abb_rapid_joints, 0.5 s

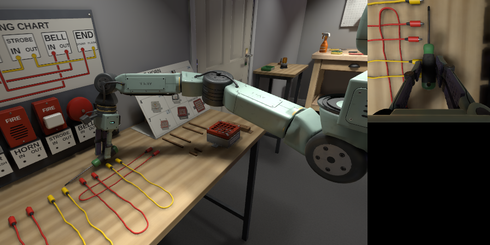R joints 2 102 -94 56 -66 82 -47, 808 362 53, -5 28 -96, 98 18 0, 32. Torso joints 616. Base. Camera 131 483 449, 73 -52 -44, -60 -80 -6
MoveAbsJ [1.9,102.1,-93.9,55.7,-65.8,82.0,-47.1], vmax, fine, tool0;
g_MoveTo 31.8;
Set_torso [616.3];
Set_base [0.0,0.0,0.0];

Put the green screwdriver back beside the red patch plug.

MoveAbsJ [0.1,101.3,-96.8,54.8,-68.2,82.7,-46.6], vmax, fine, tool0;
g_MoveTo 28.0;
